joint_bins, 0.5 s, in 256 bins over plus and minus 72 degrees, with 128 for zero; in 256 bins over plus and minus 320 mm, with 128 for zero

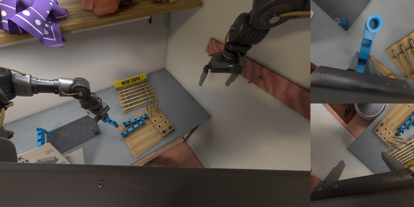R joints 130 34 -119 115 -71 26 167, 495 -255 440, 0 0 -100, 0 100 0, 110. L joints 88 47 -122 110 -58 -13 33, 452 339 136, 0 -1 -100, 89 -45 0, 21. Torso joints 889. Base. Head 1 54. Camera 144 2 775, 57 1 -82, 2 -100 0

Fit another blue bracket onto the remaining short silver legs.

128 128 128 128 128 127 128 255 134 141 127 108 128 143 51 0 129 128 128 128 128 128
